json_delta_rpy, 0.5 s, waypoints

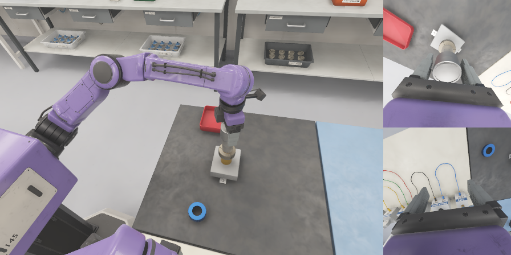R 586 -28 307, 0 0 -100, 0 100 0, 94. L 600 417 199, 0 0 -100, 48 -88 0, 66. Base. Camera 668 -23 756, -26 59 -76, 94 33 -7

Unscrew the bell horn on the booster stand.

{"right": {"position": {"x": 0.0, "y": 0.2, "z": -0.2}}, "left": {"position": {"x": 0.0, "y": 0.0, "z": 0.2}, "rotation": {"roll": -0.1, "pitch": 0.0, "yaw": -38.8}}}
